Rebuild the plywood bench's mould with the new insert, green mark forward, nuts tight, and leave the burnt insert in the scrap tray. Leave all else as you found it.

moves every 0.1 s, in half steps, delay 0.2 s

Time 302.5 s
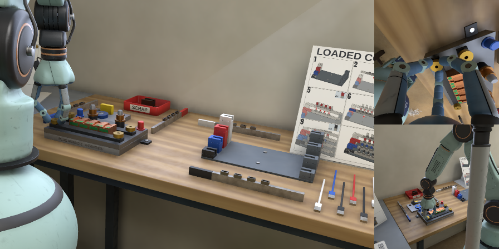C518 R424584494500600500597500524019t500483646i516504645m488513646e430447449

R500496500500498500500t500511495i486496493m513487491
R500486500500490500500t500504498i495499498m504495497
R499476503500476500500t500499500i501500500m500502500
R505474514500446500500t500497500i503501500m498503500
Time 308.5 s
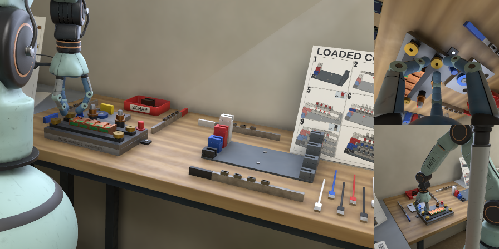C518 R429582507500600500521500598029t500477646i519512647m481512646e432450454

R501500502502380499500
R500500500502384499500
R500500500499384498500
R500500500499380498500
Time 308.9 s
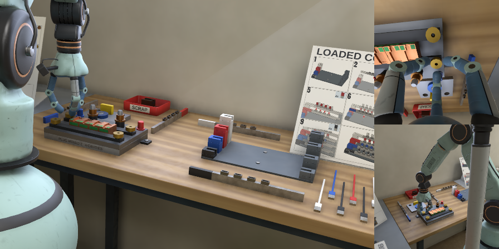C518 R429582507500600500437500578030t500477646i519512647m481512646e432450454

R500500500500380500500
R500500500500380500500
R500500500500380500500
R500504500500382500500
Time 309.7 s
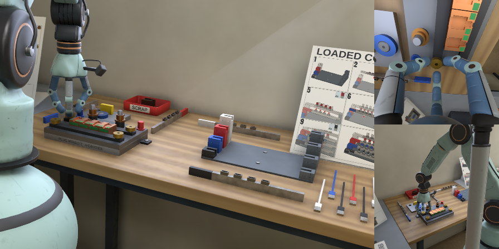C518 R429582507500600500436500423030t500477646i519512647m481512646e432450454

R500504500500474500500
Ri502500500
hold
Rt500504500i498497500m504497500
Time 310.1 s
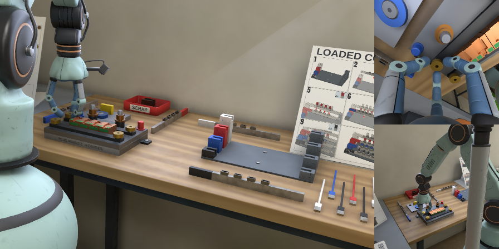C518 R429584507500600500484500401029t500477646i518512646m481512646e432451455

R500500500500502500500i498498501
R501500502500504500500t500504501i498498501m504497500
R501500502500508500500t500504500i496498500m504497500
R500500500500518500500t500502499i497498498m503498498
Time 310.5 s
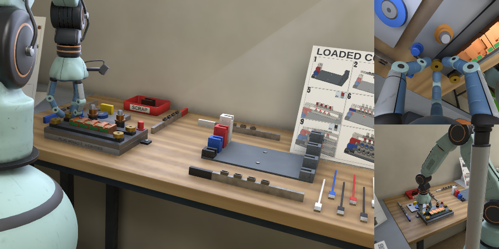C518 R429584507500600500483500401023t500480646i517510647m484510647e432451455

R500500500500546500500t500507496i489494494m511493494
R500500500500574500500t500513493i482490489m518489489
R500500500500594500500t500515492i480489488m519488488
R500498500500606500500t500514493
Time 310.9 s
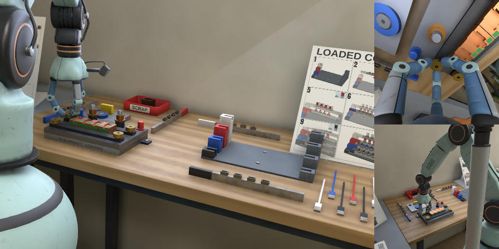C518 R429584507500600500459500409020t500482646i516509646m485509646e432451455

R500498500500612500500i481490489
R500498500500610500500
R502498499500610500500
R502498499500612500500
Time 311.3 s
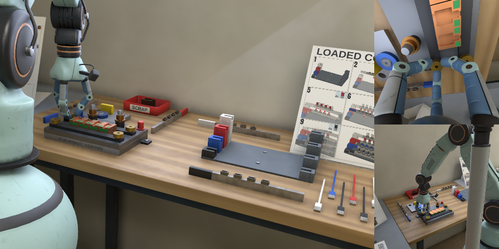C518 R429584507500600500407500464019t500482646i515508646m486509646e432451456

R500498500500608500500
R500498500500610500500
R500498500500612500500
R500498500501610502500
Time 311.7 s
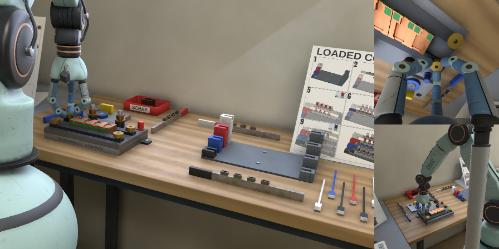C518 R429584507501600500411501545019t500482646i515508646m486509646e432451456

R500498500501610502500
R500498500500610500500
R500498500500610500500
R500498500500610500500i481491489
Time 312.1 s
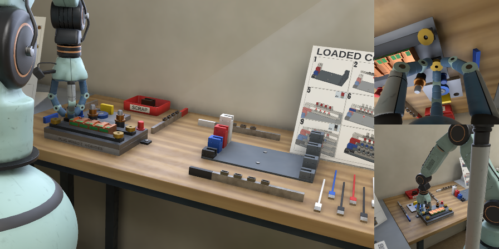C518 R430584507500600500474500597019t500482646i515508646m486509646e432451455

R500498500501610502500
R500498500501608502500
R500498500500610500500
R500498500500610500500
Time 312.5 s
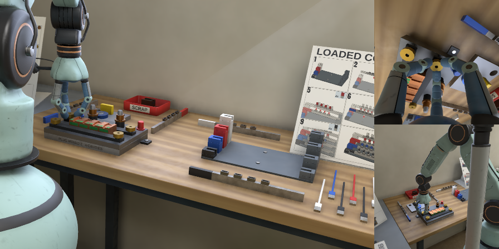C518 R430584507500600500553500585019t500482646i515508646m486508646e432451456

R500498500500610500500
R500498500501610502500
R500498500501608502500
R500498500500610500500
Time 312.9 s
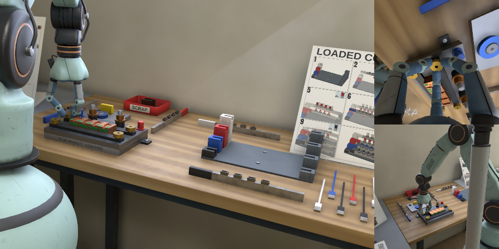C518 R430584507500600500599500517019t500482646i515509646m485508646e432452456

R498498501500608500500
R500498500500610500500
R500498500500612500500
R500498500500604500500
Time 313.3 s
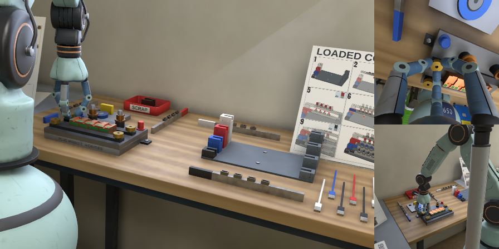C518 R429584507500600500580500439019t500483646i515509646m486509646e432451456

R500498500500562500500
R500498500500524500500
hold
hold
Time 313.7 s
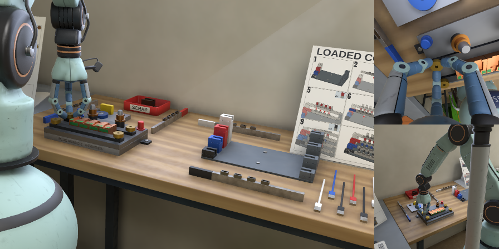C518 R429584507500600500532500405019t500483646i515509646m485508646e432451456

hold
hold
R501496502
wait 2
R501492502500496500500t500511495i485493493m514490492
R500488500502484499500t500504499i495498498m505497498
R500484500502446499500t500499500i501500500m499501500
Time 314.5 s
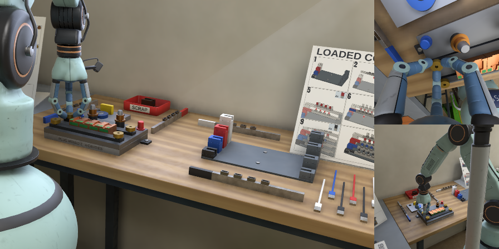C518 R429584507500600500531500405019t500483646i515509646m485508646e432452456

R500482500500406500500t500497499i503501499m498502499
R500490500500386500500t500496500
R500498500500384500500i504502500m496502500
R500500500500382500500t500498501i503501501
